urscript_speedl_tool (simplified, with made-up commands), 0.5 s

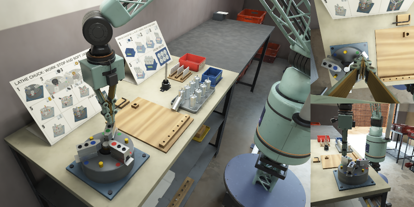R -170 541 662, 0 100 0, 74 0 68, 0. Base. Camera 701, 0 58 81, 100 -1 0

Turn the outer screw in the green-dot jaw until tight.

speedl(in_tool([0.000, 0.000, 0.001, 0.00, -0.01, -1.52]), a=5)
rq_move(255)
set_base([0.000, 0.000, 0.000])
